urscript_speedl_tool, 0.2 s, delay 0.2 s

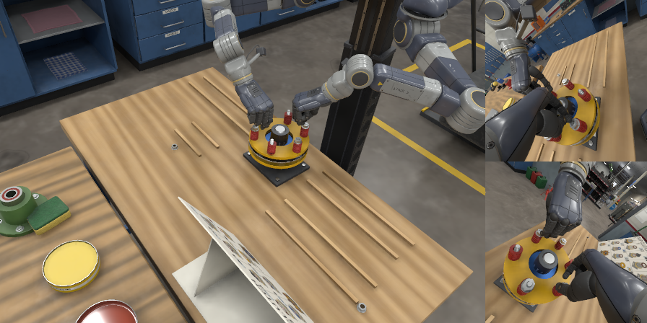R 77 736 916, 3 100 0, 69 -2 -72, 2, tips 20 34 125, 16 59 122, 7 44 66, -10 42 59, -22 41 53. L 205 735 929, -3 100 0, 97 3 -23, 0, tips 9 -57 116, 18 -46 121, 7 -46 62, -10 -43 56, -22 -42 51. Base. Camera 896, 3 70 72, 100 -4 0

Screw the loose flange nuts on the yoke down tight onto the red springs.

speedl(in_tool([0.000, 0.002, 0.000, 0.00, 0.00, 0.00]), a=5) # right
rq_move(254) # right
set_thumb([0.000, 0.000, 0.000]) # right
set_index([0.000, 0.000, 0.000]) # right
set_middle([-0.005, -0.001, 0.002]) # right
set_ring([0.000, 0.000, 0.005]) # right
set_little([0.004, -0.001, 0.005]) # right
speedl(in_tool([-0.001, 0.001, 0.000, 0.00, 0.00, 0.00]), a=5) # left
rq_move(255) # left
set_thumb([-0.006, 0.005, -0.002]) # left
set_index([0.005, -0.004, -0.005]) # left
set_middle([0.000, 0.000, 0.000]) # left
set_ring([0.000, 0.000, 0.000]) # left
set_little([0.000, 0.000, 0.000]) # left
set_base([0.000, 0.000, 0.00])
